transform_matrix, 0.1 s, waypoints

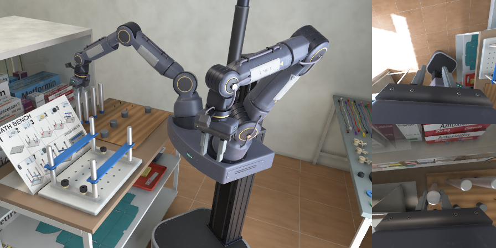R 449 -665 935, 16 -18 -97, -77 -64 0, 28. L 297 337 1139, 0 0 -100, 43 -90 0, 42. Base. Camera 765 898 1618, -48 -74 -47, -86 51 8
right matrix: 0.620 -0.769 0.156 0.449 -0.747 -0.639 -0.184 -0.665 0.242 -0.002 -0.970 0.935; gripper: 0.028
left matrix: 0.901 0.434 0.000 0.297 0.434 -0.901 0.004 0.337 0.002 -0.004 -1.000 1.139; gripper: 0.042
base: 0.000 0.000 0.000

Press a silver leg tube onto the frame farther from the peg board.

right matrix: 0.626 -0.764 0.160 0.441 -0.741 -0.646 -0.186 -0.620 0.245 -0.002 -0.970 0.965; gripper: 0.000
left matrix: 0.907 0.421 -0.003 0.296 0.421 -0.907 0.004 0.337 -0.001 -0.005 -1.000 1.139
